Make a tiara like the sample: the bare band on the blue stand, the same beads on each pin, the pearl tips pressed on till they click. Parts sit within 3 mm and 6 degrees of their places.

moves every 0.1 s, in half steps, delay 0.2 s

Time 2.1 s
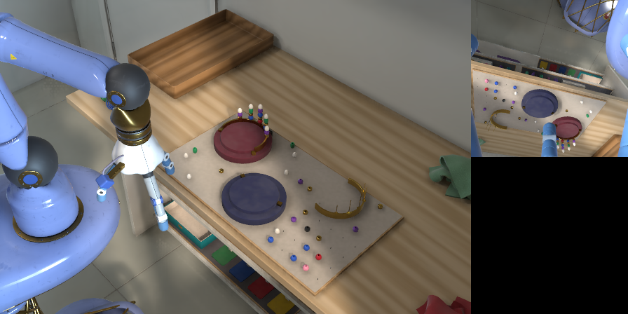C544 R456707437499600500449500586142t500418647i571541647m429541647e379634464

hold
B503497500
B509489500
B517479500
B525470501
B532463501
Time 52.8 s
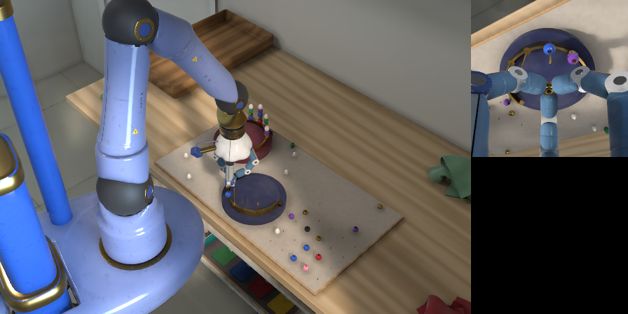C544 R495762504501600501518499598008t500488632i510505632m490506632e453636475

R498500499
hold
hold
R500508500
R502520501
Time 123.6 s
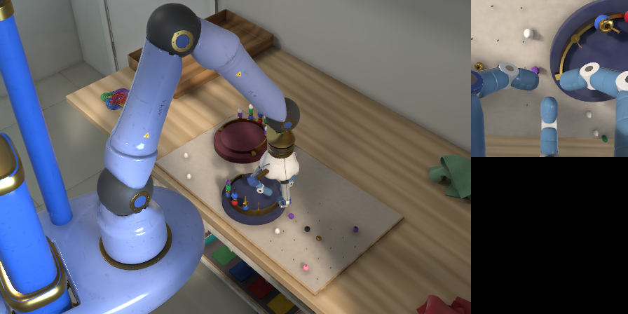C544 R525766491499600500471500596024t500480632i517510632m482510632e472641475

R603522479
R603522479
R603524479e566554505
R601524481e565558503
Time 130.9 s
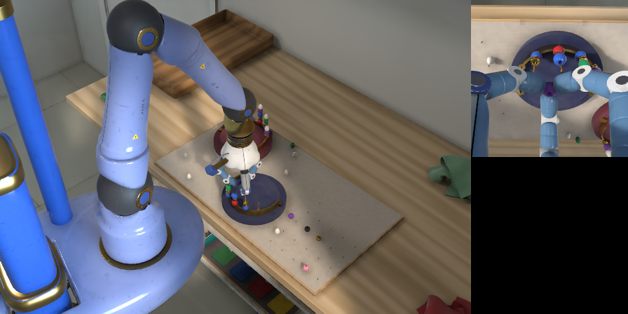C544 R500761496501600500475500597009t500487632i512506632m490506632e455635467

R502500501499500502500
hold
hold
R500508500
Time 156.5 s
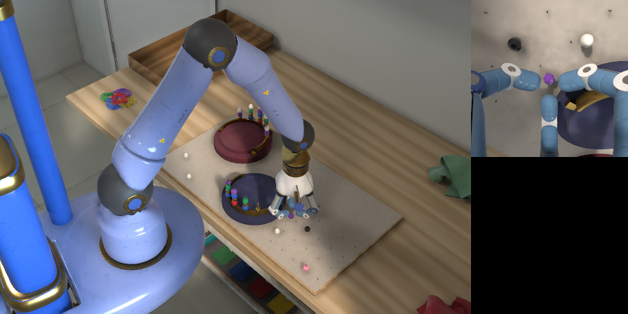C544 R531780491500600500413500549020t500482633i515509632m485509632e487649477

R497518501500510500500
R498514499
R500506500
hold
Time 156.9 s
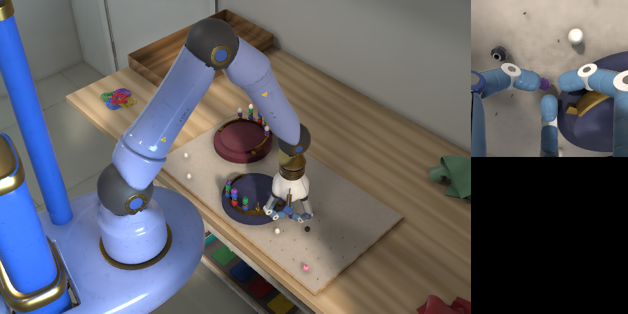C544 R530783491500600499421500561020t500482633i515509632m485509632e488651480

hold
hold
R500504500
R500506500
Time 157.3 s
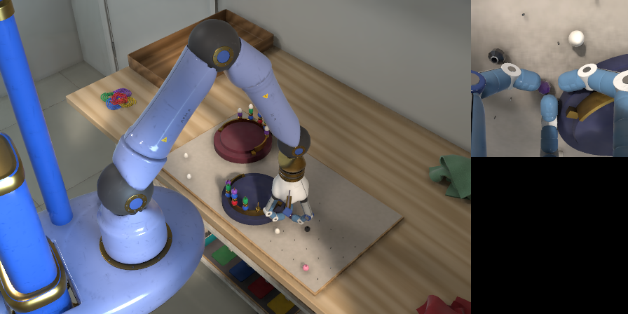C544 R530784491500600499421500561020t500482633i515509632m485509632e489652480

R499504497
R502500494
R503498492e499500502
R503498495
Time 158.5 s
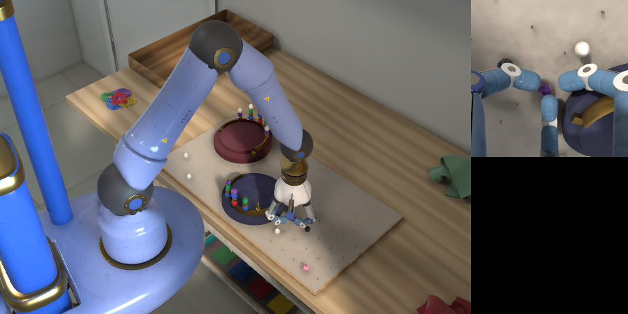C544 R531784489500600499421500561020t500482633i515509632m484509633e489652479

R507472512500482500500
R508474517500476500500
R506484513500484500500
hold
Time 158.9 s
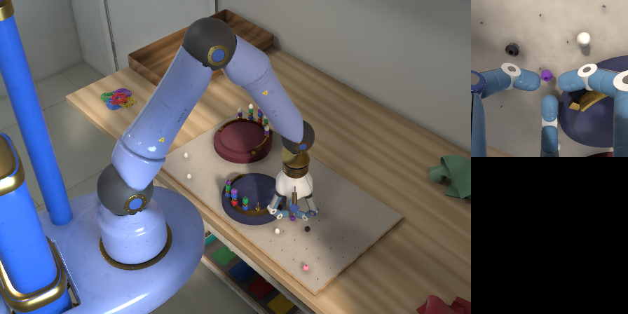C544 R532779491500600499415500553021t500482633i515509632m484509633e487650478

hold
hold
R499520497500492500500
R499540497500486500500
R501544498
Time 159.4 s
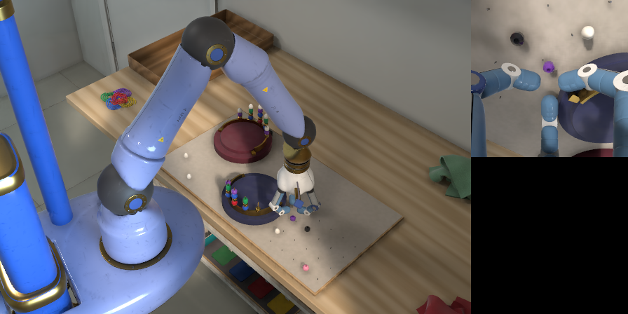C544 R532778492500600500413500549021t500482633i515509632m484509633e486649478

R501536498
R500520500
hold
hold
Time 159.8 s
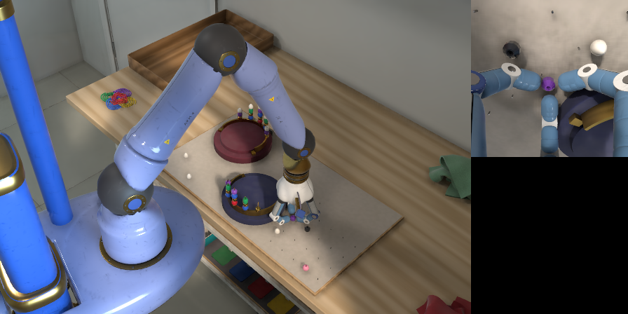C544 R532786491500600499410500544021t500482633i515509632m484509633e492654479

Rt500503500i498498500m503498500
Rt500505500i496497500m505497500
Rt500505500
Rt500499500i496498500m505497499
Rt500499499i496498500m505497499
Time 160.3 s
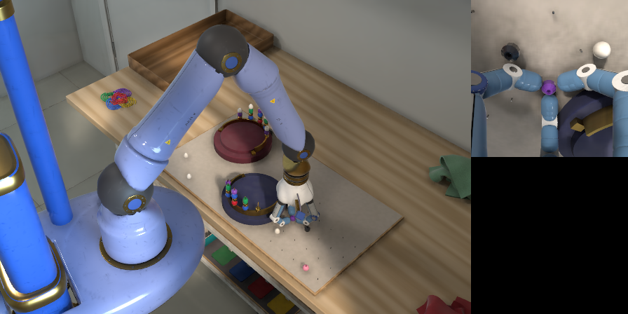C544 R532787492500600500410500544017t500484633i514508632m486508633e492654479

Rt500501499i499500499m501499499
Rt500504498i497499497m503498497
Rt500506497i494497495m506497495
R498498499t500507496i493496495m507496494
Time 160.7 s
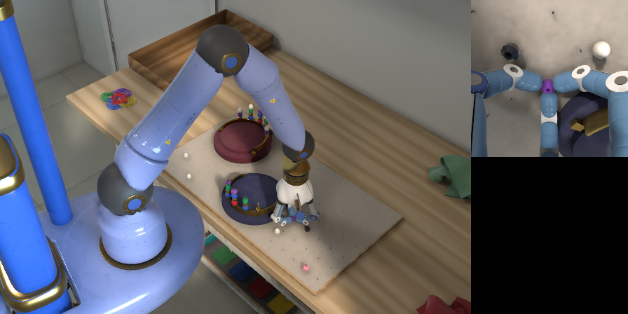C544 R532787492500600500410500544012t500483633i511506633m489506633e492654479

R497486501m507497496
R494472501500498500500i494498497
R474454499500494500500t500505497
R448442499500490500500
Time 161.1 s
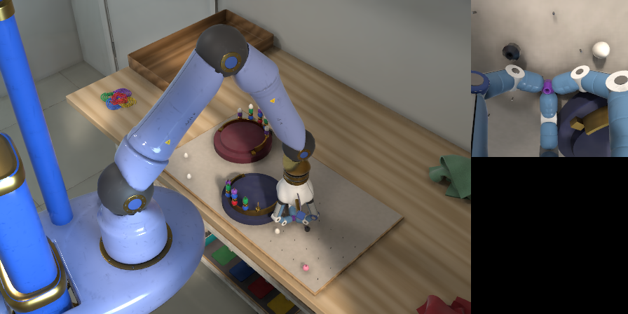C544 R532786491500600500410500544009t500486632i511505631m490505631e492653479

R426438499500486500500
R418442501499484502500
R432456501501486503500
R451470501501490503500
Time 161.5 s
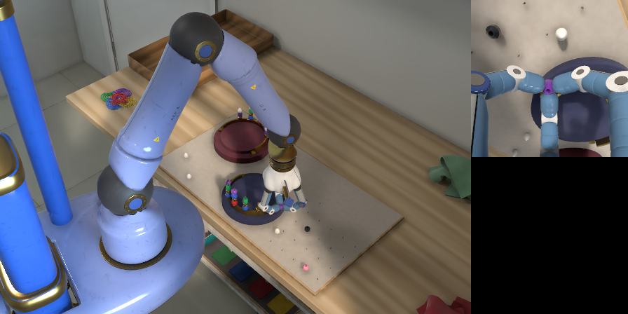C544 R522774491501600500407501537009t500486632i511506632m490506632e479644474

R474484499
hold
hold
hold
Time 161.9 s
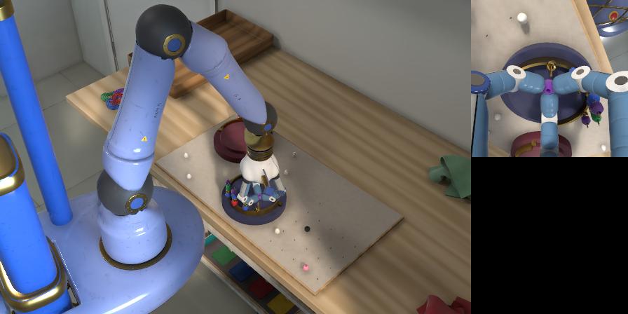C544 R511767491500600500405500530009t500486632i511506632m490506632e468638469

R499510502
R496520502
R499520502
R500516500e509506516
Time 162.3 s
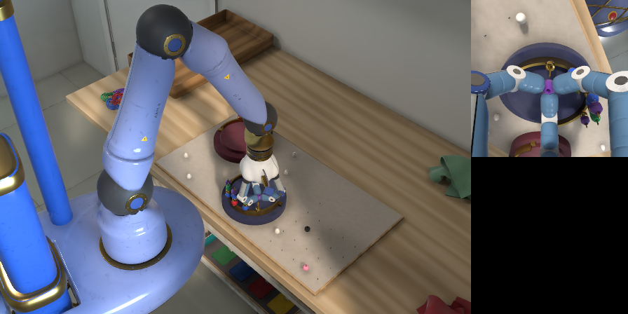C544 R511768491500600500405500530009t500486632i511506632m490506632e468639470

R500510500
hold
hold
hold
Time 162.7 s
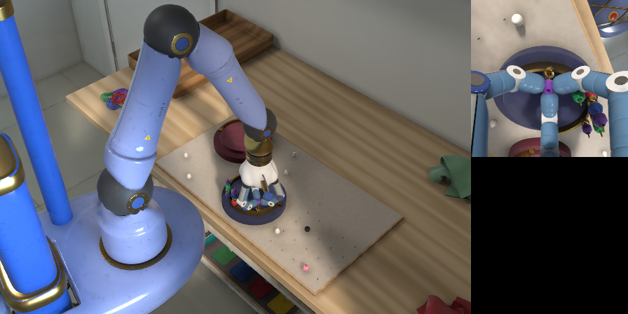C544 R510771492499600500405500530009t500486632i511506632m490506632e471640472

R500514500
R500526500
R502520501
hold
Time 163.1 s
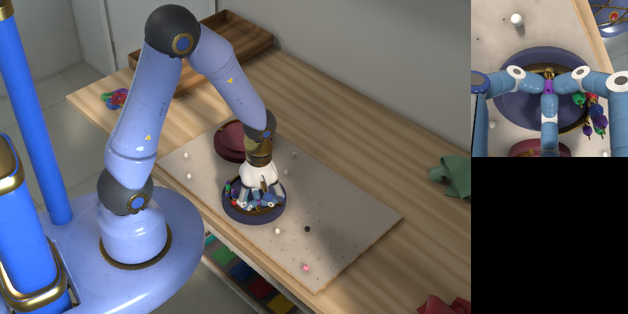C544 R510773492499600500405500530009t500486632i511506632m490506632e472641473

hold
Rt500504498i495499498m505498497
Rt500501499i498499499m502499499
Rt500499500i501500500m499500500
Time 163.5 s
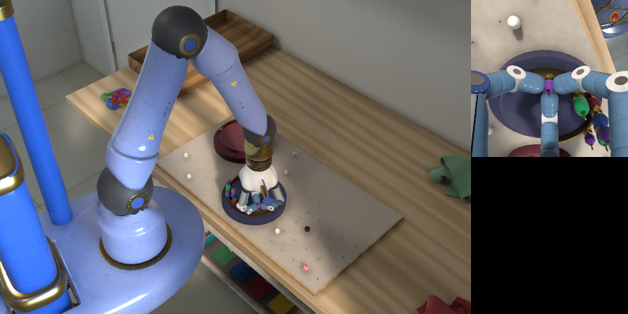C544 R510775492499600500405500530009t500486632i511506632m490506632e474642474

Rt500498500i501500500m499500500
Rt500498500i502501500m498501500
Rt500498500i502501500m498501500
Rt500495500i505503500m494504500
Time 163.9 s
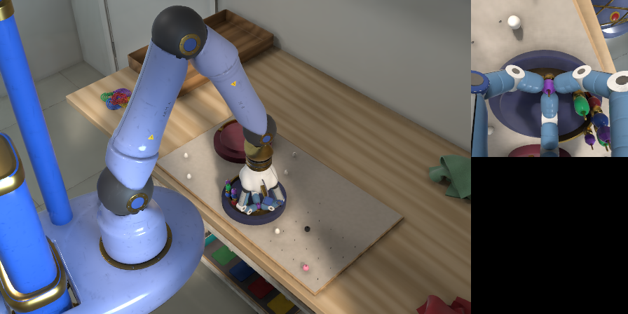C544 R510775492500600500405500530012t500485632i512507632m489506632e474642474

hold
hold
hold
R500496500i501501500
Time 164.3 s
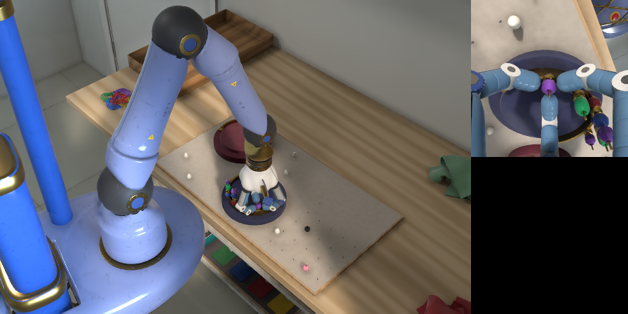C544 R510775492500600500405500530021t500480632i516509632m485509632e474642474

R500474500
R502454504
R511456527
R524472554
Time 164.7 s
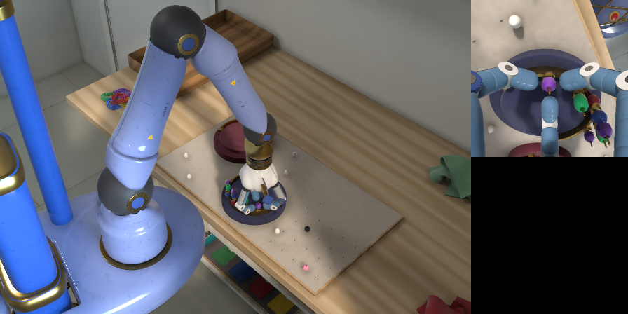C544 R511773492500600500405500530025t500479632i517510632m483510633e472641473

R535494574
R540510581
R542518585
R542520585
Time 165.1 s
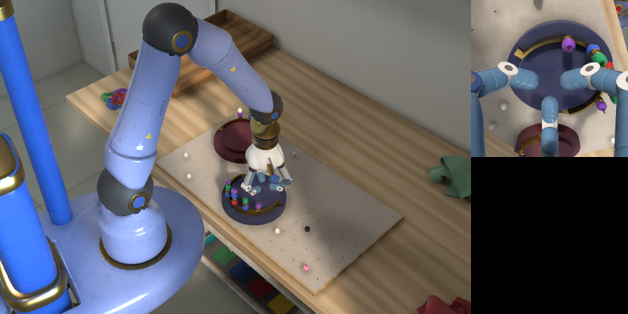C544 R515767502500600500405500530025t500479632i518510632m483510633e471641476

R539520586
R540520584501502498500
R542520585
R540520584e525550553
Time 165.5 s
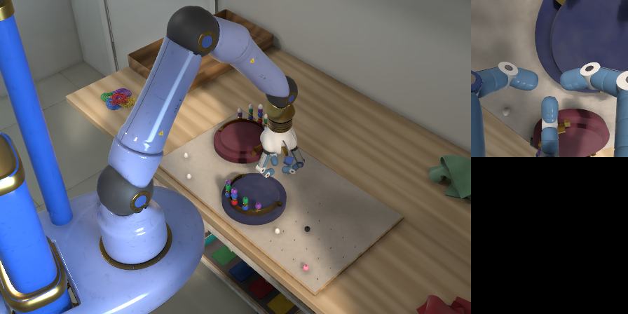C544 R524771521499600499405499530025t500479632i518510632m483510633e480649487

R540520584e522554553
R539520579
R530516560
R520510542
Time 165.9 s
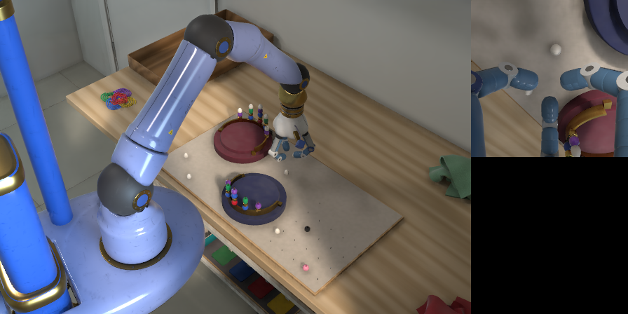C544 R533775540499600499405500531025t500479632i518510632m483510633e486661499

R510504521
hold
hold
hold
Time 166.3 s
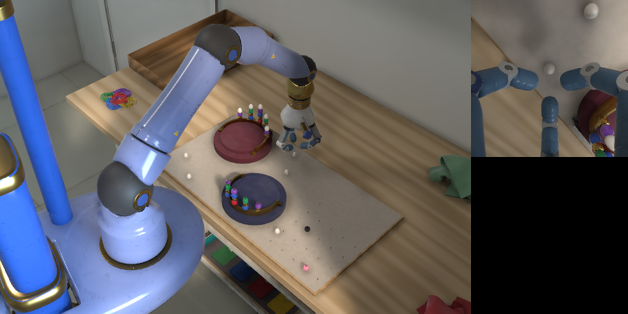C544 R538778550499600499405500531025t500479632i518510632m483510633e489669505

R499516502
R499530502
R499534502
R500532500
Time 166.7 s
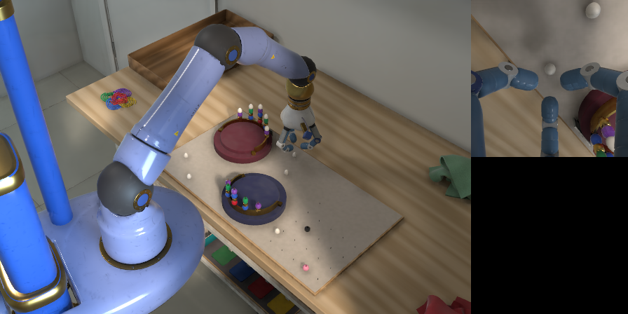C544 R538779550500600500405500531025t500479632i518510632m483510633e489669505

R500530500
R498526499
R500514500
hold
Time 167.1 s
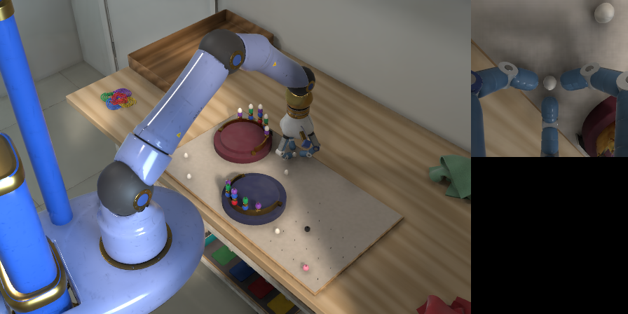C544 R538787550500600499405500531025t500479632i518510632m483510633e491673507

Rt500500501
Ri500500501m499500501
Rt500503501i498499501m501499501
Rt500505500i496498500m504497500
Rm504497500
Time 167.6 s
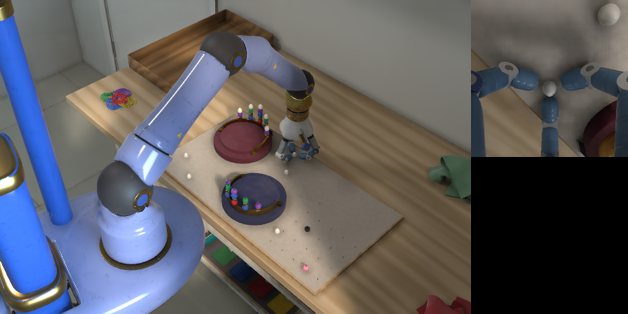C544 R538788550500600500405500531025t500479632i518510632m483511632e491674507

Rt500504500i496497500m504497500
Rt500504500i496498500m504497500
Ri496498500m504498500
Rt500504500i496498500m504498500
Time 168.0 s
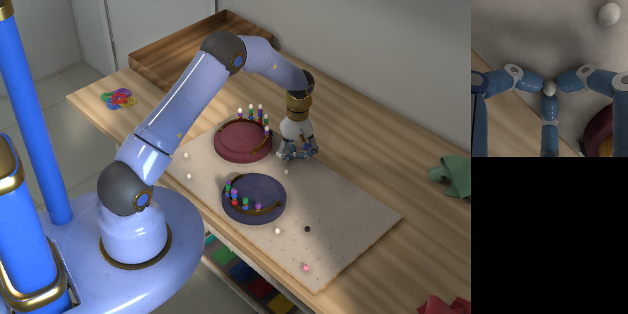C544 R538788551500600500405500531016t500484632i514508632m486508632e491674507

Rt500504500i496498500m504498500
Rt500499500i500499500m500499500
Rt500501499i497498498m503498498
Rt500503497i495497496m506497496
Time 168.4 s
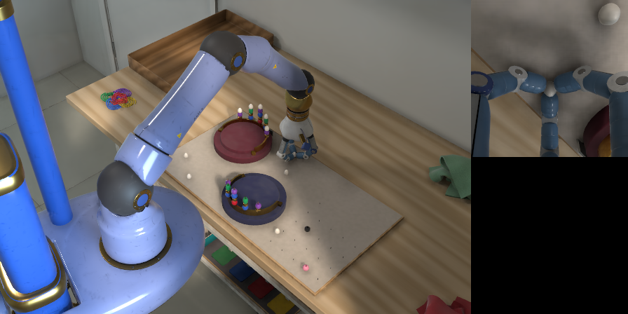C544 R538788551500600500405500531010t500488633i512507633m489506633e491674507

Rt500505497i493496495m507496495
R501500498
R499492497
R497482493
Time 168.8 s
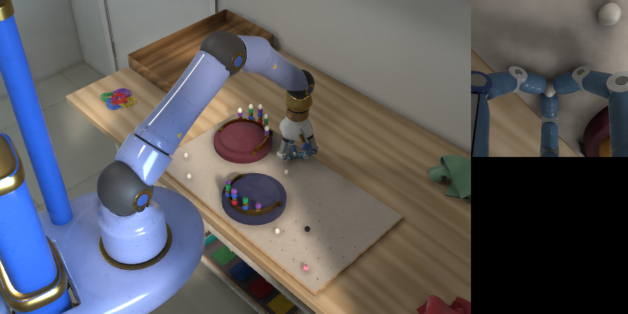C544 R538788551500600500405500531008t500488632i511506631m490506632e491674507

R488468475
R477460451m506497496
R467462430
R463468418e469438456
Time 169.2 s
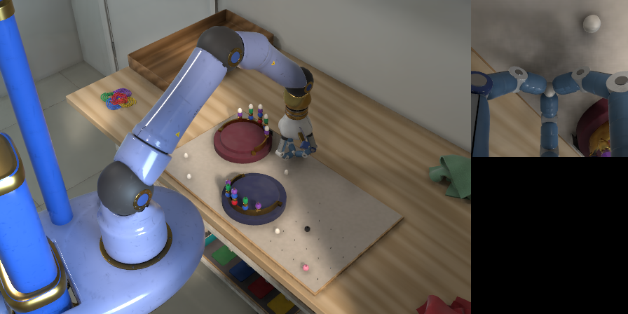C544 R536783547500600500405500531008t500488632i511506631m490505632e490670505

R460472411499502502500
R459472410
R459472410
R457474409
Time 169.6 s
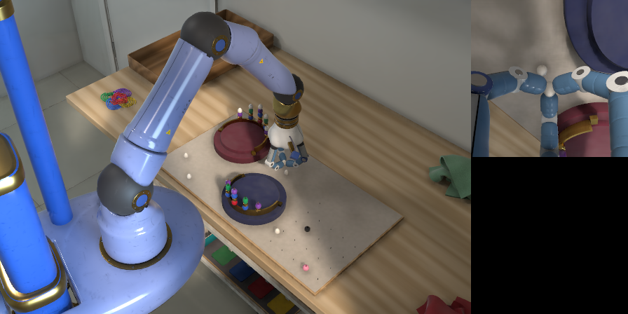C544 R528776528500600500405500532008t500488632i511506631m490505632e484656495

R457474409
R459472410
R459472413
R460478419
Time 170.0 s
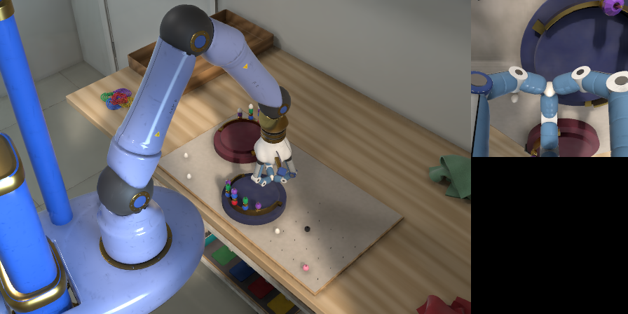C544 R518770508500600500405500532008t500488632i511506631m490505632e476645482

R470492437499502502500
R483506460
R493508481
hold
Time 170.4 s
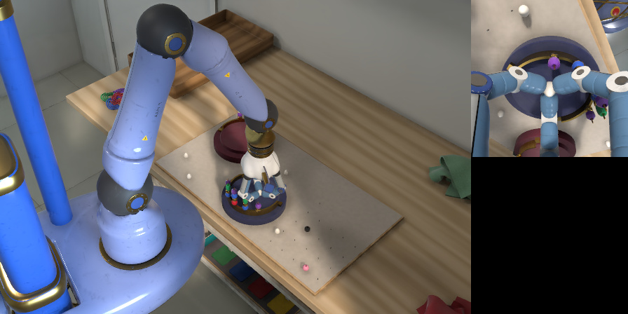C544 R511767493500600501405500533008t500488632i511506631m490505632e468639470

R498500499
hold
R500502500t500505497m507497496
R501510503t500507495i491495494m509495493
R501516503i491494493m510495493
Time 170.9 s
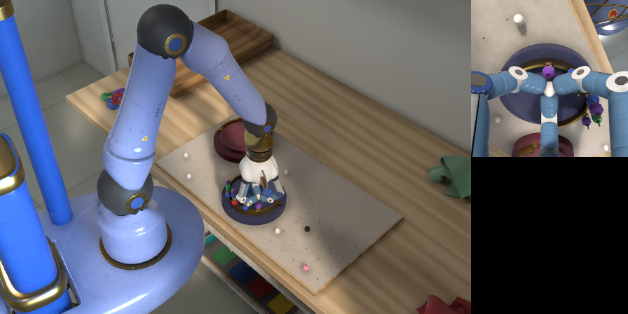C544 R511768491500600500406500533008t500488632i511506631m490505632e468639470

R499516502
R500512500
R500510500
R500512500
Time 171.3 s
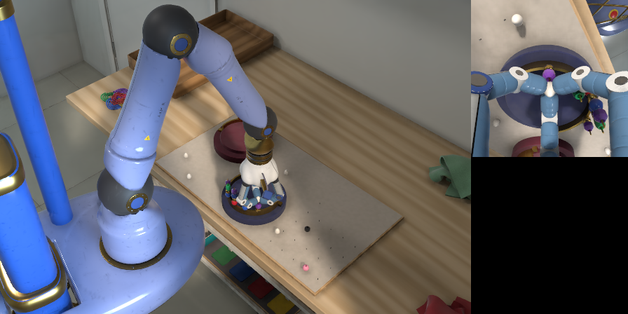C544 R511771492499600500406499533007t500488631i511506631m491506631e471640471

R501514498
R501514498
R500512500
hold
